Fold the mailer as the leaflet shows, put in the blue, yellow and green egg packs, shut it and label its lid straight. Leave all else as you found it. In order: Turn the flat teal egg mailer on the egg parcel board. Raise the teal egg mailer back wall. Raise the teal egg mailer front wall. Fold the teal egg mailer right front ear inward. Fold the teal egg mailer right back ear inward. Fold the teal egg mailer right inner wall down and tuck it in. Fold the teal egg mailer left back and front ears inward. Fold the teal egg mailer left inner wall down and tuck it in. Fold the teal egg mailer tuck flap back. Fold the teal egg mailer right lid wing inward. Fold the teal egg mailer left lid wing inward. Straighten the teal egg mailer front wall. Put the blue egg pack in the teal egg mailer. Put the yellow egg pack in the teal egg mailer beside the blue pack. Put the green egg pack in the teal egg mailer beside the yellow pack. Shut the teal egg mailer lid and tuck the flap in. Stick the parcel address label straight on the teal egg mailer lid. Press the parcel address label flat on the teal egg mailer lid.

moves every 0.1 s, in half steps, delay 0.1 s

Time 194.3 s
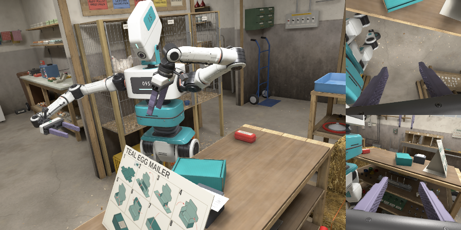C520 R351625561588518456455500411072e336589646 L466590508462591519455500411072e560545522

B500500442
B500500453
B500500465
R502500498 B500500479
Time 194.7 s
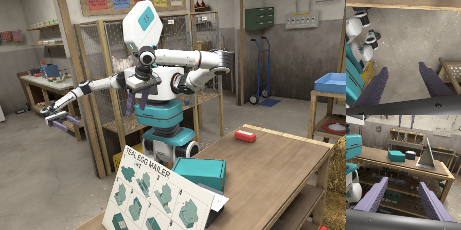C520 R343625583579518441440500420072e343589670 L447590511466591525440500420072e542545508

L502500500 B501500493
R502500496 L504500498 B510500500
L502500498 B525500501
B540500500
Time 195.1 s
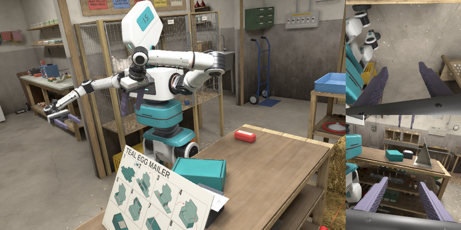C520 R342625587576518438437500422072e345589674 L443589511467591526437500422072e537545504

R494504495 B550500500
B556500499
B556500499
B551500499
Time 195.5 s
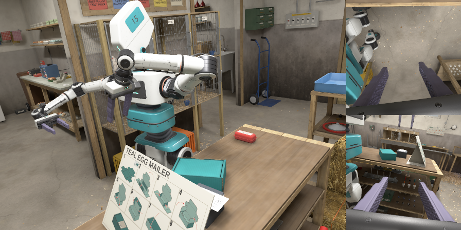C520 R328625570576518438437500422072e332589658 L429590495467591527437500422072e524545488

B541500500
B528500500
B512500500
B501500506
